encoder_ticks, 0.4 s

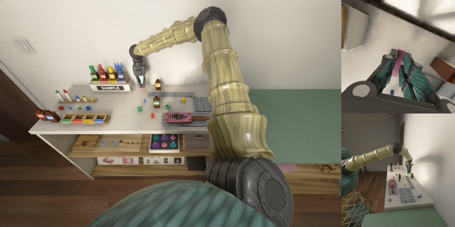R joints 122 40 32 76 -55 -64 52, 876 -452 60, 2 0 -100, -60 -80 -1, 15. Torso joints 592. Base. Head -42 45. Camera 111 -55 593, 52 -47 -71, -67 -75 0
3431,2502,2414,2913,1419,1325,2643,15,592,0,0,2048,1573,2564

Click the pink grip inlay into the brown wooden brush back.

3542,2612,2374,3101,1329,1324,2535,6,592,0,0,2048,1574,2564
